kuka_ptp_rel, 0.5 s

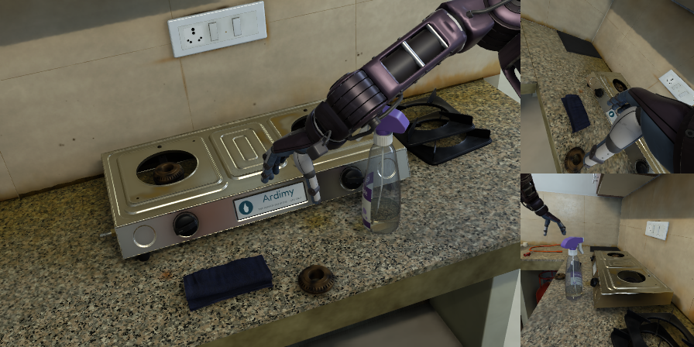R joints 140 29 -126 107 -92 63 -90, 528 -88 1137, 6 7 -100, 97 -25 5, 81, tips 13 -9 103, 18 88 104, 3 88 105, -10 88 102, -24 86 87. Torso joints 650. Camera 200 596 1698, 40 -72 -57, -90 -42 -10

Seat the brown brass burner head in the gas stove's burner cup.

PTP_REL {A1 -9.21, A2 1.96, A3 -5.68, A4 13.06, A5 -20.43, A6 5.69, A7 36.80}
SET_thumb({thumb_x 0.1, thumb_y 1.2, thumb_z -0.4})
SET_middle({middle_x 0.0, middle_y -0.9, middle_z 0.0})
SET_little({little_x -0.1, little_y -0.1, little_z -0.6})
